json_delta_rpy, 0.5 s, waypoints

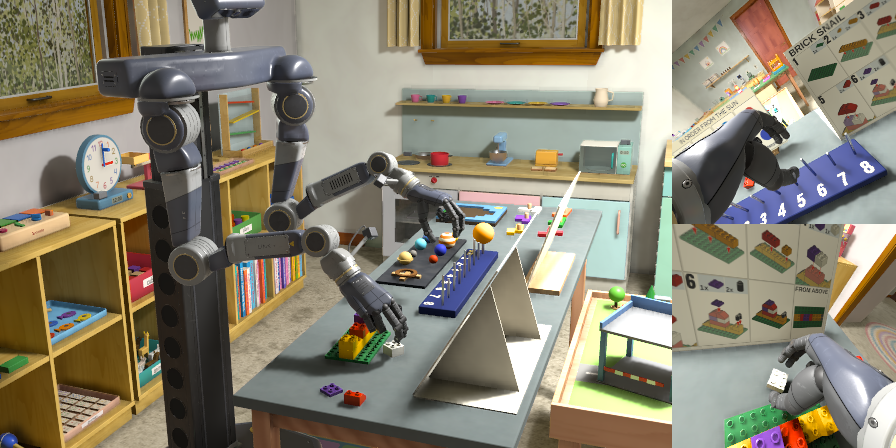R 530 -62 792, 16 34 -93, 93 -38 3, 47, tips 15 16 124, 24 77 125, 6 78 125, -10 40 66, -21 39 60. L 474 286 901, 34 -5 -94, -93 -17 -33, 46, tips 15 -16 124, 23 -77 126, 6 -77 125, -10 -40 66, -21 -40 59. Base. Camera 1317 -1365 1444, -56 79 -27, 82 57 -3

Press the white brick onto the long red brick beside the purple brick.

{"right": {"position": {"x": 0.1, "y": 0.1, "z": -0.1}, "thumb": {"thumb_x": 0.1, "thumb_y": 0.1, "thumb_z": 0.0}, "index": {"index_x": -0.1, "index_y": 1.0, "index_z": 0.0}, "middle": {"middle_x": 0.0, "middle_y": 0.1, "middle_z": 0.0}, "ring": {"ring_x": -0.1, "ring_y": 0.2, "ring_z": -0.4}, "little": {"little_x": -0.6, "little_y": -0.1, "little_z": -0.5}}, "left": {"position": {"x": 46.2, "y": 187.7, "z": -15.7}, "rotation": {"roll": 6.6, "pitch": 10.5, "yaw": 0.6}, "thumb": {"thumb_x": 0.2, "thumb_y": 0.4, "thumb_z": 0.0}, "index": {"index_x": 0.0, "index_y": -0.1, "index_z": 0.0}, "middle": {"middle_x": 0.0, "middle_y": 0.1, "middle_z": 0.0}, "ring": {"ring_x": -0.1, "ring_y": 0.0, "ring_z": -0.2}, "little": {"little_x": 0.3, "little_y": 0.0, "little_z": 0.0}}, "base": {"forward": -0.1, "left": 0.0, "turn_left": 0.0}}
